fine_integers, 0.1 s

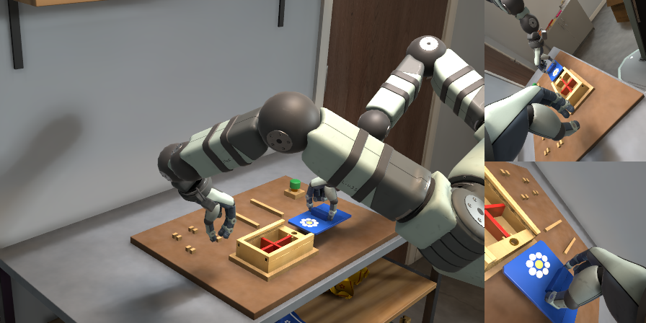R 463 -145 79, 1 0 -100, 98 -18 1, 29, tips 13 10 104, 13 65 105, 5 38 52, -8 35 47. L 527 180 139, 0 0 -100, 19 98 0, 14, tips 13 -26 104, 20 -53 105, 6 -52 105, -8 -34 55. Base. Camera -125 1116 771, 50 -78 -38, -83 -56 4
46342,-14536,7916,24134,20085,119,2874,1269,1001,10447,1256,6491,10512,536,3779,5241,-836,3542,4738,52669,18024,13883,3060,31241,-45,1400,1265,-2598,10439,2003,-5270,10550,577,-5246,10550,-828,-3370,5502,0,0,0

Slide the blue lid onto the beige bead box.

46445,-14102,7952,24093,20139,112,1330,1366,2846,10156,1452,4687,10115,536,3782,5232,-831,3464,4806,52706,18033,13864,3060,31247,-55,1403,1282,-2539,10442,2005,-5264,10551,578,-5239,10552,-826,-3369,5512,-4,-3,2
